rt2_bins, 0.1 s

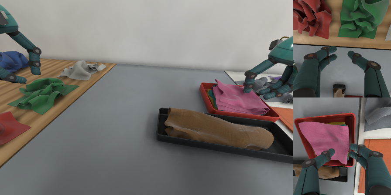R 523 -259 66, -1 14 -99, 2 -99 -14, 36, tips 0 -27 145, 12 26 146, -12 26 147. L 369 369 133, 0 0 -100, 100 4 -1, 27, tips 0 23 146, 12 -22 146, -12 -21 146. Base. Head 12 38. Camera 192 18 248, 77 16 -62, 21 -98 0

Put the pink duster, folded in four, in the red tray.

0 128 128 128 126 129 128 180 128 128 128 128 128 128 128 128 128 128 128 128 128 128 128 199 128 128 128 128 128 128 128 128 128 128 128 128 128 128
